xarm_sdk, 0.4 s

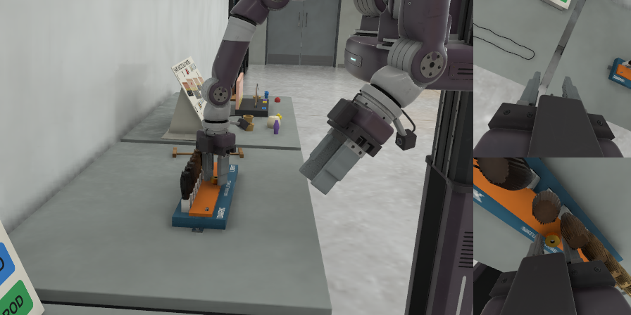R 462 2 51, -1 0 -100, 81 -58 0, 38. L 254 486 234, 60 15 -79, 26 -97 1, 46. Base. Camera 327 1191 474, 7 -95 -29, -100 -8 3
right.set_servo_cartesian([462.3, 2.3, 50.9, -179.7, 0.2, 54.3])
right.set_gripper_position(341)
left.set_servo_cartesian([254.2, 485.7, 233.6, 179.5, -38.3, 15.2])
left.set_gripper_position(419)
base.move(0.0, 0.0, 0.0)

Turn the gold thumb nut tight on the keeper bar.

right.set_servo_cartesian([462.5, 2.2, 51.1, -179.6, 0.2, 103.5])
left.set_servo_cartesian([254.2, 485.9, 233.4, 179.6, -38.3, 15.2])
base.move(0.0, -0.1, 0.0)
